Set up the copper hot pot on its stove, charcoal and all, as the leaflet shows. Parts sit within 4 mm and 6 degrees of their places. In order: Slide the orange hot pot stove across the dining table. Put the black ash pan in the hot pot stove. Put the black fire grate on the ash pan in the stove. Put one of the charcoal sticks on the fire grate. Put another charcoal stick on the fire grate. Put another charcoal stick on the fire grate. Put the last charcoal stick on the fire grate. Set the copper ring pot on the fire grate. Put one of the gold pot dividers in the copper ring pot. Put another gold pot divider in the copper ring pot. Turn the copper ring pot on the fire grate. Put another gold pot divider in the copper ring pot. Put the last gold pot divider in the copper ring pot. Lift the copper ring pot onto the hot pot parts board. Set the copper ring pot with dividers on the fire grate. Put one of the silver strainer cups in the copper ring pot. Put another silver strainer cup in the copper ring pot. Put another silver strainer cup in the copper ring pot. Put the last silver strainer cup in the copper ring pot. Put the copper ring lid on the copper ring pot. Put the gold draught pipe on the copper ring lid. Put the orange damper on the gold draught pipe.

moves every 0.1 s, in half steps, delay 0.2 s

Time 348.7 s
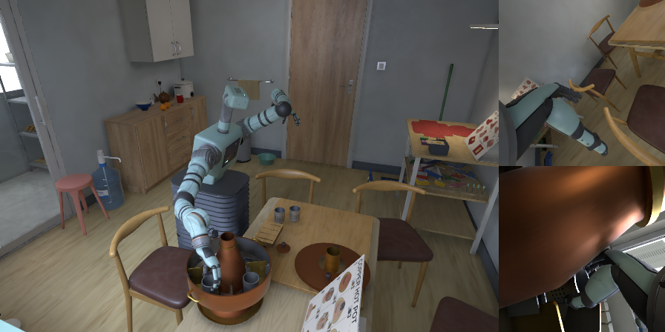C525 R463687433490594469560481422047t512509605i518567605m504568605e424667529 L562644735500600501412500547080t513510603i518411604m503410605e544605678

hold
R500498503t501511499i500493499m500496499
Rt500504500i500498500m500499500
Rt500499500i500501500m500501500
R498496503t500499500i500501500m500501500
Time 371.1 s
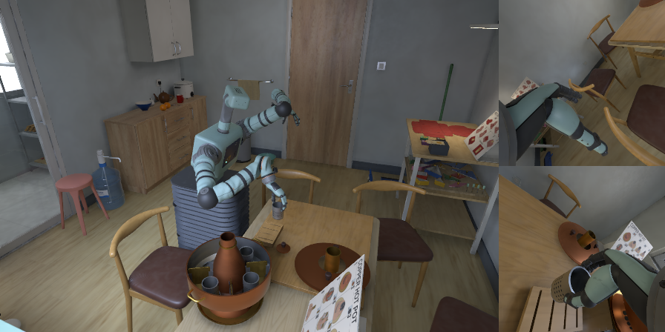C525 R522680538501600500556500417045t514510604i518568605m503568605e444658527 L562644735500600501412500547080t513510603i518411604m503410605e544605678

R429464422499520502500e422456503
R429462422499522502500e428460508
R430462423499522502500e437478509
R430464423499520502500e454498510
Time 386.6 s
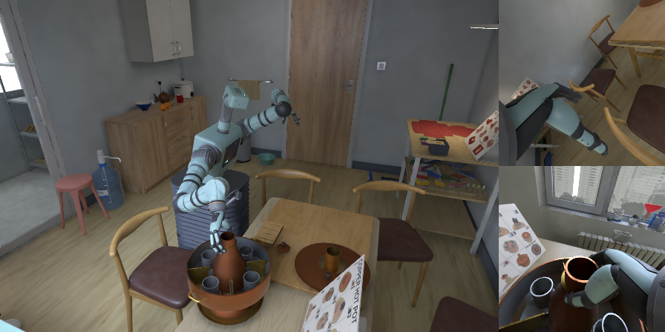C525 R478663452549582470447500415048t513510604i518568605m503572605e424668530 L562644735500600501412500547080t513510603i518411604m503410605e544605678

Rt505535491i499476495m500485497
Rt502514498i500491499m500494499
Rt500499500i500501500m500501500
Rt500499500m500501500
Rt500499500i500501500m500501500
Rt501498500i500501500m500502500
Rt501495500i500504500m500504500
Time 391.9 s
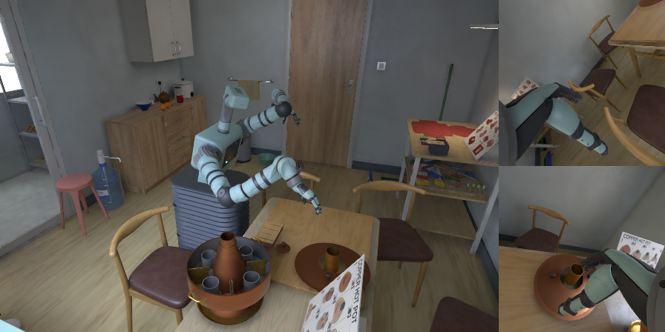C525 R562665513526595518556501417075t513496604i517583605m503583605e476662537 L563644735500600501412500547080t513510603i518411604m503410605e543605678

R506498502
hold
hold
hold
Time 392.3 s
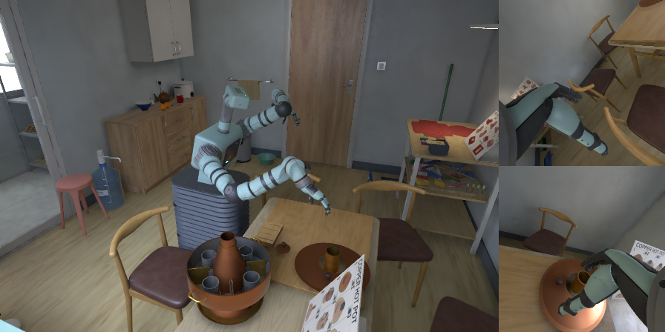C525 R567666514525595519560500420075t513496604i517583605m503583605e478662538 L562644735500600501412500547080t513510603i518411604m503410605e543605678

Re495484494
Re483464482
R496494502500500500500e478454480
Re481454482
Re483454487
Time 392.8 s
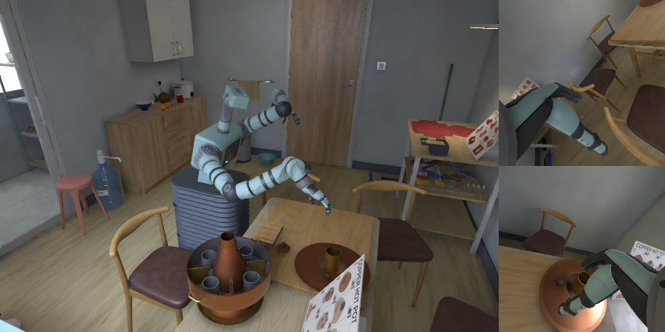C525 R567666514524595518560500420075t513496604i517583605m503583605e474656535 L562644735500600501412500547080t513510603i518411604m503410605e544605678

Re485456491
hold
hold
hold
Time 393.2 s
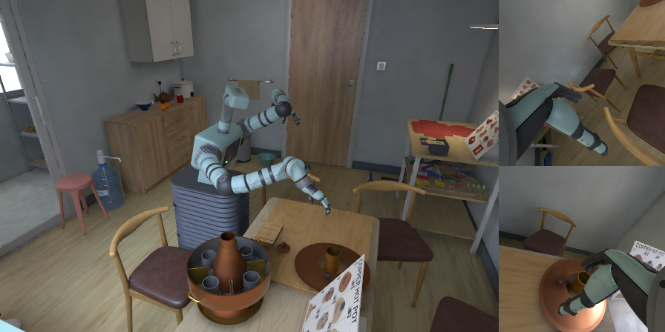C525 R567666514525595518560500420075t513496604i517583605m503583605e470647532 L562644735500600501412500547080t513510603i518411604m503410605e544605678

hold
hold
L498496509502496501500
L497494520503490502500
L493494532506482505500
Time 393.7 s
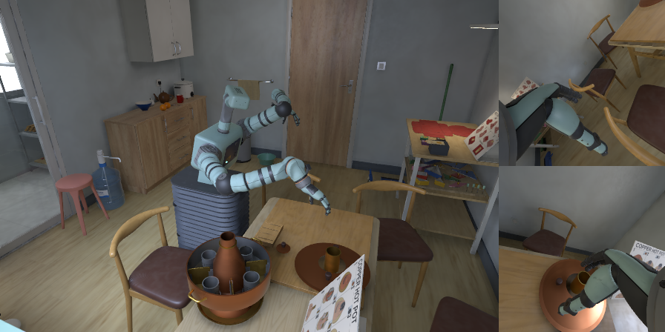C525 R567666514525595519560500420075t513496604i517583605m503583605e470647532 L562644735499600501411499546080t513510603i518411604m503410605e544605678

L491490544511476509500
L488486554516470512500
L485480562520462513500e534550524
Re504494501 L483474568525454514500e536558528
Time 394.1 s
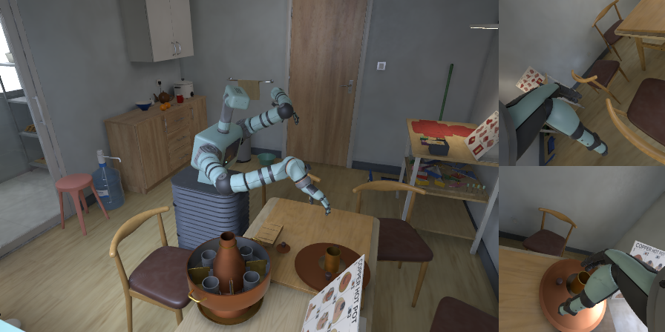C525 R567666514525595519560500420075t513496604i517583605m503583605e470647532 L561643743494600507406492533080t513510603i518411604m503410605e549611682

L479464570530448513500
L474454569537444514500
R499496502 L474442563545440514500
L477432553552438515500e529590560
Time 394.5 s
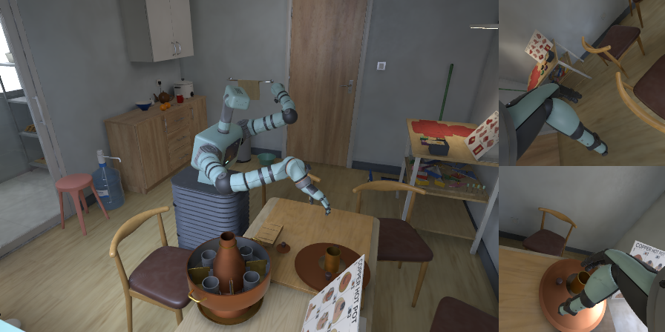C525 R567666514525595519560500420075t513496604i517583605m503583605e470646532 L556635760475594524403478487080t513510603i518411604m503410605e557624691

L485422539561436512500e521594567
L495416519571436510500e514602577
L511416499581440510500e504606586
L532424475591446510500e490604594
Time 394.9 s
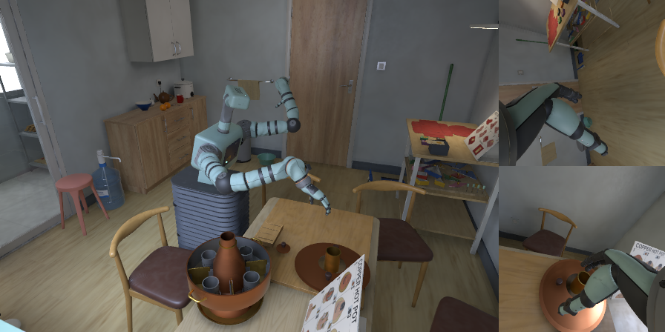C525 R567666514525595519560500420075t513496604i517583605m503583605e470646532 L552617769450575545424488436080t513510603i518411604m503410605e562644706

L557444453601456510500e478602600
L577470436609466513500e463596606
L577492420619472526500e449580615
L539484388637460548500e434554631
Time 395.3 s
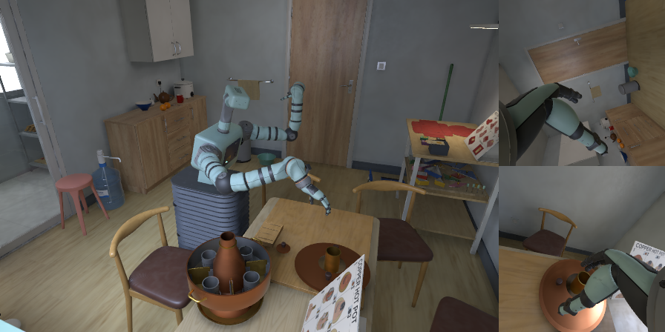C525 R567666514525595519560500420075t513496604i517583605m503583605e470646532 L563604759427527563449540424080t513510603i518411604m503410605e558664728

L490470327649434562500e428518632
L476484276641418556500e442488601
L497514270620430538500e471484551
L526528287599454529500e499496504
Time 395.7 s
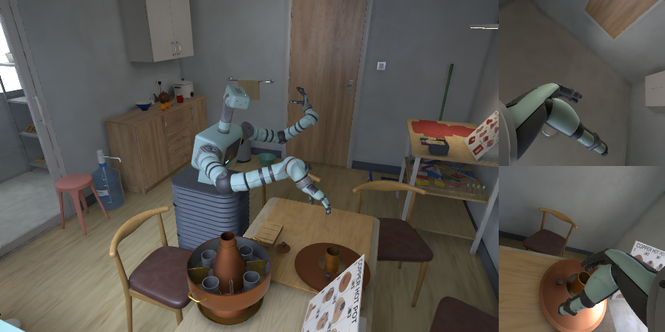C525 R567665514525595519560500420075t513496604i517583605m503583605e470646532 L566597722416446509446578469080t513510603i518411604m503410605e544670754

L544528303582472528500e518504473
L551530314572482531500e526504460
L549538323570486534500e527502455
L543548331570486534500e526498454
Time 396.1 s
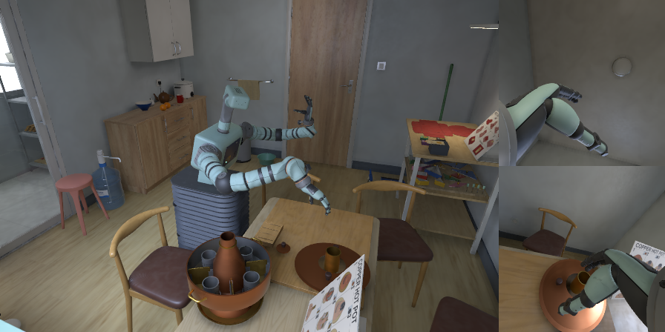C525 R567666514525595519560500420075t513496604i517583605m503583605e470646532 L574603681430441459435576502080t513510603i518411604m503410605e547670749

L538558340568484533500e526496454
L534568352567482531500e524494453
L531576365565482530500e524492453
L526578381562480528500
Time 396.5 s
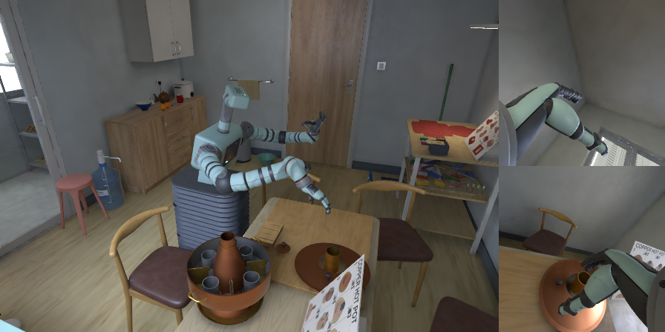C525 R567666514525595519560500420075t513496604i517583605m503583605e470646532 L584616643449455427417549527080t513510603i518411604m503410605e552670739

L521578398559478525500
L513574414555476520500e517484452
L511572430552476518500e516484454
L510566445547474514500e514482455
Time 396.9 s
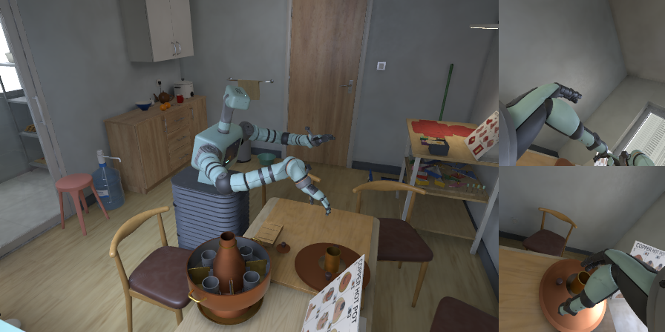C525 R567666514525595519560500420075t513496604i517583605m503583605e470646532 L592638615470487405405514528080t513510603i518411604m503410605e557668729

L507560458544474509500e513482457
L506548469539476505500e511480460
L504540478533478503500e511482463
L504534485530480500500e509484466
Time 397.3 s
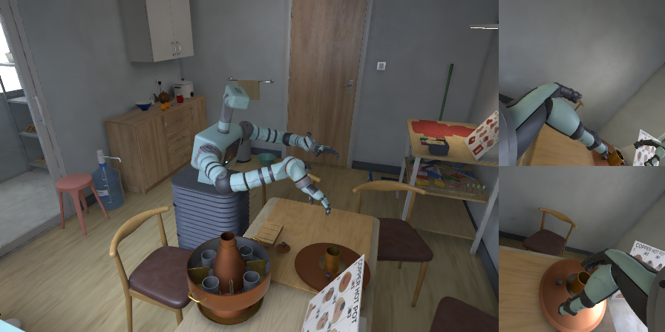C525 R567666514525595519560500420075t513496604i517583605m503583605e470646532 L595653605488517402401499512080t513510603i518411604m503410605e559665720

L503526490526482500500e506486469
L504518495521484499500e504486472
L501514498517486498500e503492477
L500508500512488497500e502494481
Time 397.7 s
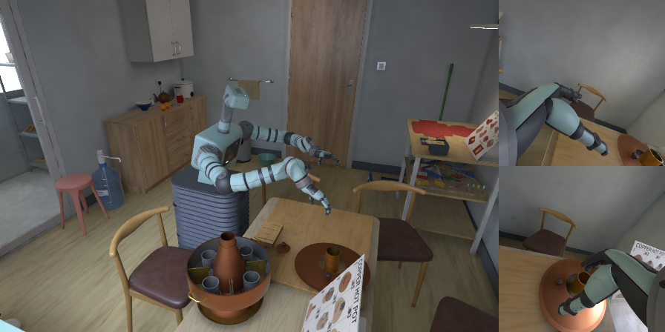C525 R567666514525595519560500420075t513496604i517583605m503583605e470646532 L597660603500534406400498500080t513510603i518411604m503410605e560662715

L502506501510492497500
L500500503506496499500
L499498502503498500500
R498496503
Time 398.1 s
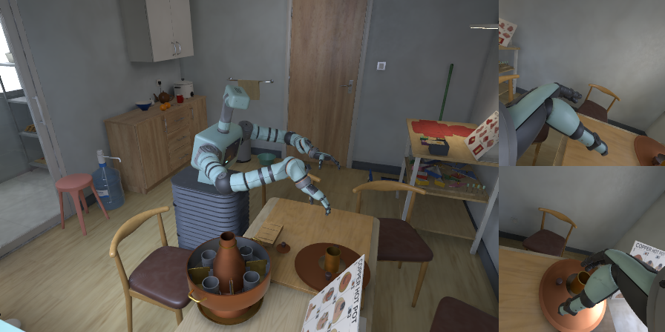C525 R567666514525595519560500420075t513496604i517583605m503583605e470646532 L598663603507542410400500492080t513510603i518411604m503410605e561661712

hold
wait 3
L498496506
hold
hold
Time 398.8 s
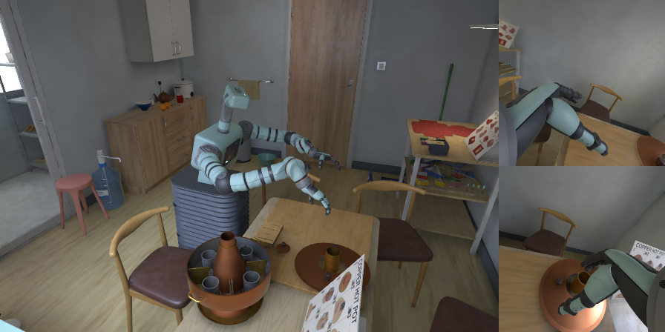C525 R567666514525595519560500420075t513496604i517583605m503583605e470646532 L598663603508542410400500491080t513510603i518411604m503410605e561661712

hold
R499500502 L499502502e499516494
R500516503e513528500 L500516500e497562485
R502536501500500503500e516552495 L503534500499500502500e495608474
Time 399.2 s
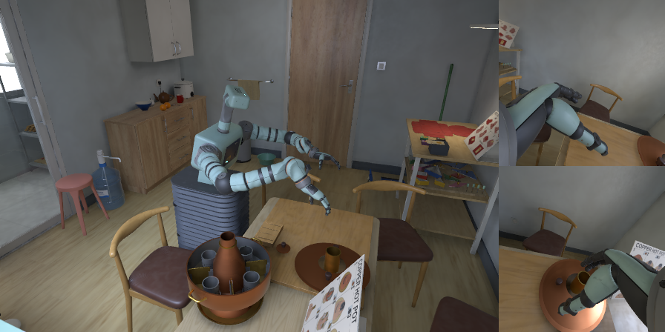C525 R567666514525595519560500420075t513496604i517583605m503583605e470646532 L598664603508543410400500491080t513510603i518411604m503410605e560662712

R503552500e515566491 L504552501500500503500e495630468
R503556500e510568487 L503556500e490632464
R499548502e507562488 L499548502e488620463
R495536504e509556489 L495538504e491602465
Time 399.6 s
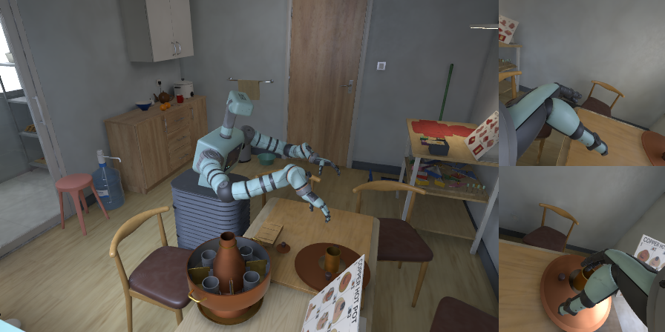C525 R568678513523595519560501420075t513496604i517583605m503583605e472659530 L599675602507543410400498492080t513510603i518411604m503410605e559688706

R495530504e509552489 L495532504e494592465
R496528502e510548487 L496530502e492590458
R498520503e510544487 L496520502e491588450
R495504504500500497500e509532489 L496504502498500496500e490574444
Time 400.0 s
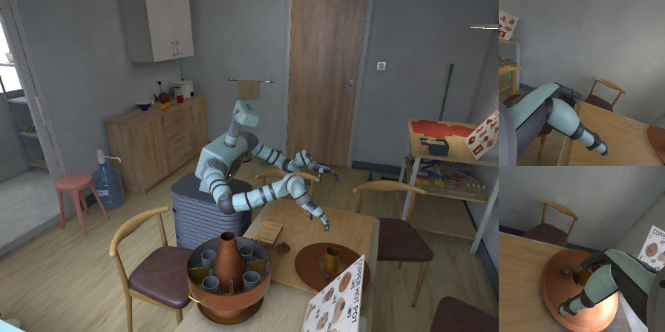C525 R567687513524595519560501420075t513496604i517583605m503583605e472671526 L598685603507543410400499492080t513510603i518411604m503410605e557710698

R494488505 L495492504e487542457
L495488504
hold
hold
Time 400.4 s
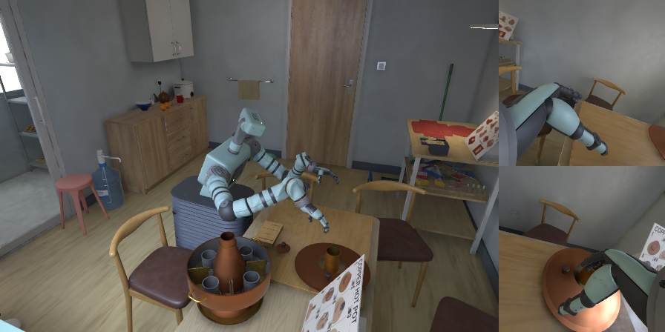C525 R567686513525595519560500420075t513496604i517583605m503583605e472674525 L598684603507542410400500492080t513510603i518411604m503410605e555720690

hold
Le510490513
L499498502e534464541
Le549440561
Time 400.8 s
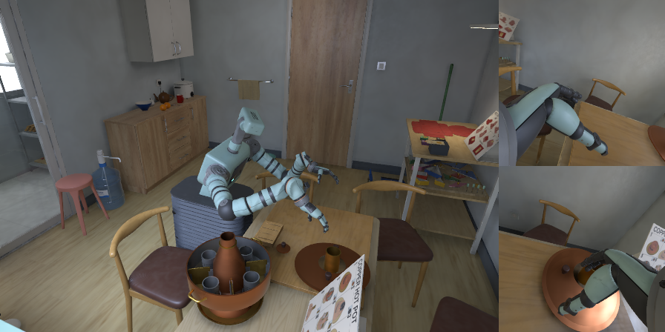C525 R567687514525595519560500420075t513496604i517583605m503583605e472674525 L598685603508542410400500492080t513510603i518411604m503410605e556719691

Le551426565
L498498503e545418560
Le536412551
Le530410543
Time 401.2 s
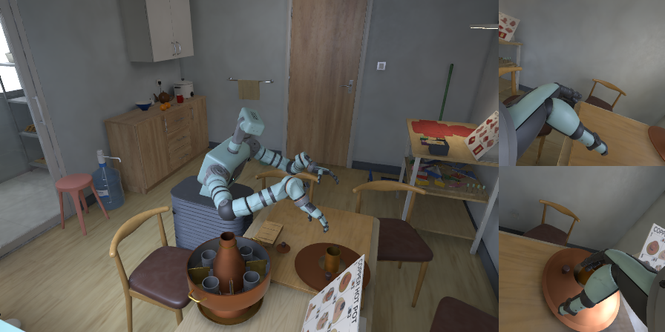C525 R567687514525595519560500420075t513496604i517583605m503583605e472674525 L597685603508542410400501491080t513510603i518411604m503410605e566704704

L499496504e523414533
Le512444517
hold
hold
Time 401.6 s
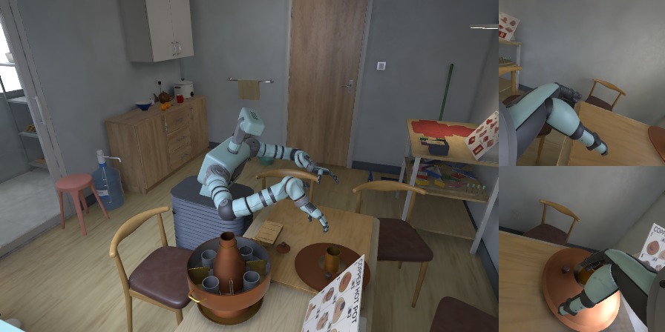C525 R567687514525595519560500420075t513496604i517583605m503583605e472674525 L598684603508542410400500491080t513510603i518411604m503410605e571687712

R511504496t500502500i500497501m500499500
R523510490t500508500i500491501m500493500
R533516487t500512500i500487500m500488500
R539522485t499512500m500488500
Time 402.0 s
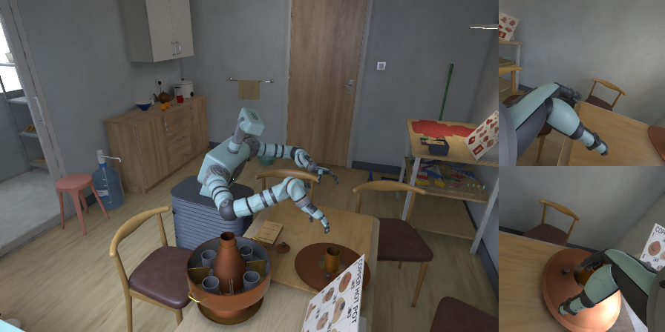C525 R570689512525595519560500420065t513501605i517577606m503579605e474675525 L598684603508542410400500492080t513510603i518411604m503410605e571687712

R541522483t499503500i500501500m500496500
R542520482t500512499i500494500m500496499
R542522482t500502500i500497500m500498500
R538522484t500503500m500496500
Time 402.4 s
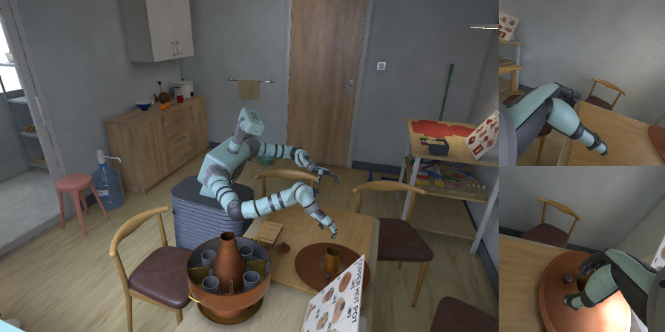C525 R579694508524595519560501420050t512509605i517572606m503571605e484677529 L598684603508542410400500492080t513510603i518411604m503410605e571687712

R527526488t501508500i500495500m500496500
R515532494t502523495i500486498m500492498
R506540499t500498500i500499500m500499500
R502544501
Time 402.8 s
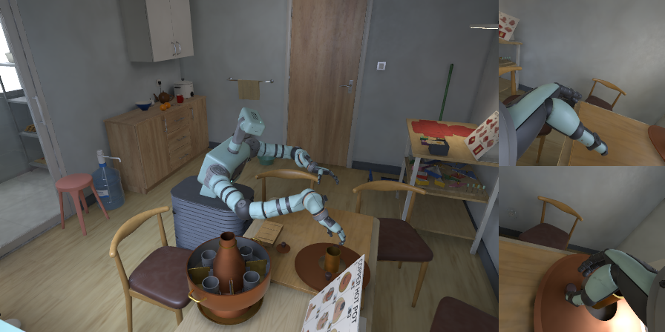C525 R585702505524595519560500420024t514525603i517560605m503564604e490680533 L598684603508542410400500492080t513510603i518411604m503410605e571687712

R499538502500500500500t499487502
R496526502
R496512502
R498502503
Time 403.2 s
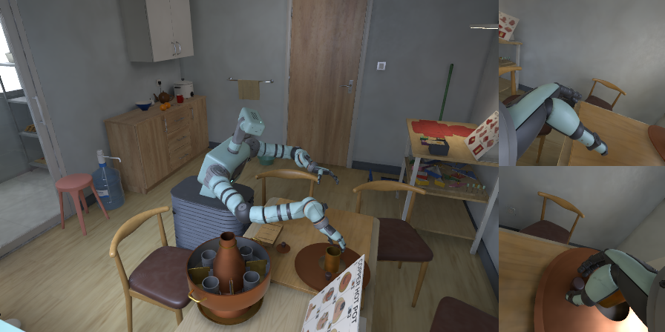C525 R586710505524595519560501420041t513513605i517566605m503566605e489684533 L598685603508542410400500492080t513510603i518411604m503410605e571687712

hold
hold
R496492502t500504500i500497500m500497500
R494488501498502499500t500506500i500495500m500495500
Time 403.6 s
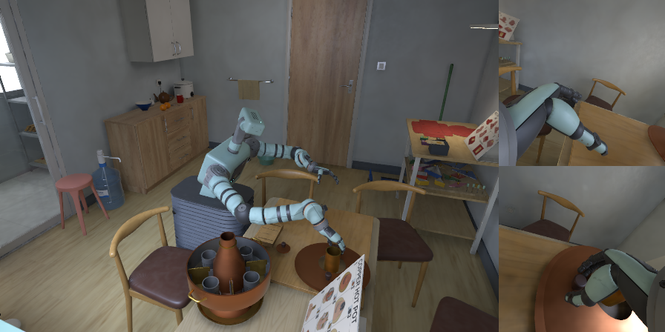C525 R586710505524595519560501420041t513512605i517566605m503566605e489684533 L598684603508542410400500492080t513510603i518411604m503410605e571687712

Rt500506500i500495500m500495500
Rt500505500i500495500m500495500
Rt500505500i500495500m500495500
Rt500505500i500495500m500495500
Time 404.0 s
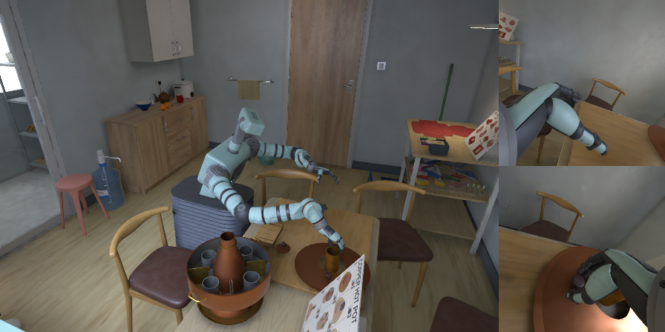C525 R585709505525595518560500420030t513518605i517561605m503561605e489684533 L598684603508542410400500492080t513510603i518411604m503410605e571687712

Rt500505500i500495500m500495500
Rt500505500i500495500m500495500
Rt500500499i500494500m500495500
Rt500505498i500497499m500499499
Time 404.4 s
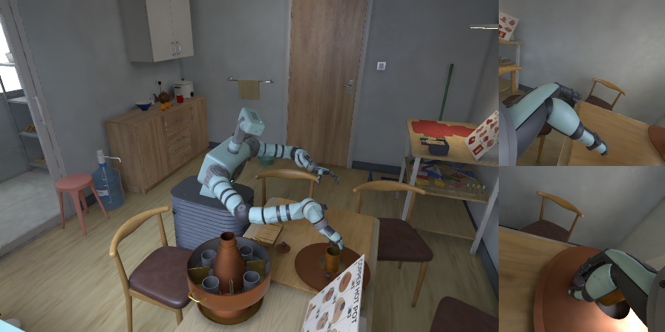C525 R585709505525595518560500420020t513523605i517555606m503555606e489684533 L598684603508542410400500492080t513510603i518411604m503410605e571687712

Rt501515496i500492497m500497498
Rt502524492i500487495m501494497
Rt503526490i500486494m501493497
Rt501517494i499490496m500495498
Rt501517494i499489496
Rt501516495i499490497
R496494502
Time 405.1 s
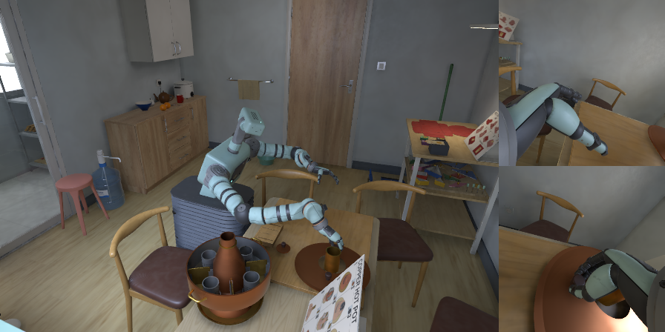C525 R585709505525595518560500420017t513525604i518554605m503554605e489684533 L598685603508542410400500492080t513510603i518411604m503410605e571687712

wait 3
R499494514500502500500
R502494527
R508494539500504500500
R509494547500506500500
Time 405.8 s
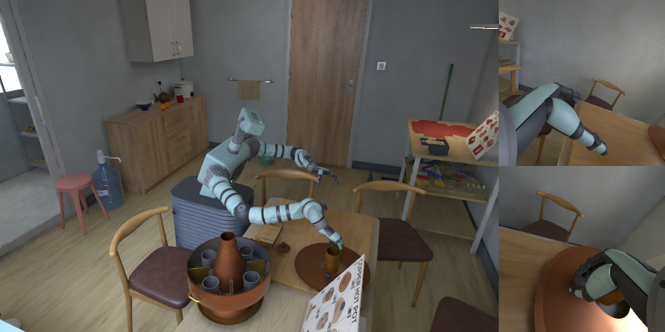C525 R586709507525595518559500419017t513525604i518554605m503554605e488684533 L598685603508542410400500492080t513510603i518411604m503410605e571687712

R508494552500506500500
R508494555500506500500
R507494556500506500500
R506494558500506500500
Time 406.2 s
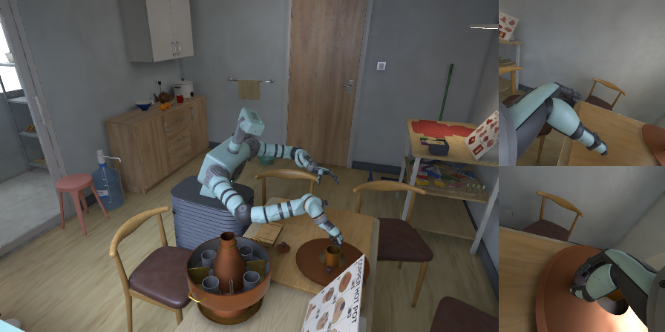C525 R588709516526595517555500417017t512525604i518554605m503555605e490685534 L598685603508542410400500492080t513510603i518411604m503410605e571687712

R504494556500506500500
R503494555500506500500
R501496557500506500500
R500496556502506501500e517498513
